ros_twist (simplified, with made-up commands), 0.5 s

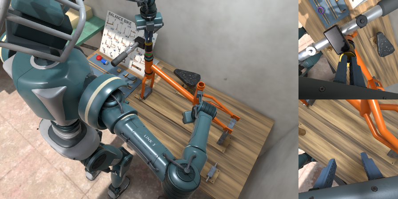R 318 -426 259, 26 26 -93, 71 -70 0, 54. L 458 -87 459, 1 0 -100, 73 -69 0, 8. Base. Camera -185 -549 1106, 47 33 -82, 58 -81 0

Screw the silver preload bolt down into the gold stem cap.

right_twist: {linear: {x: 0.000, y: 0.000, z: 0.000}, angular: {x: 0.00, y: 0.00, z: 0.00}}
right_gripper: {position: 0.054}
left_twist: {linear: {x: 0.000, y: 0.000, z: 0.000}, angular: {x: 0.00, y: 0.01, z: -2.07}}
left_gripper: {position: 0.000}
cmd_vel: {linear: {x: 0.000, y: 0.000}, angular: {z: 0.000}}
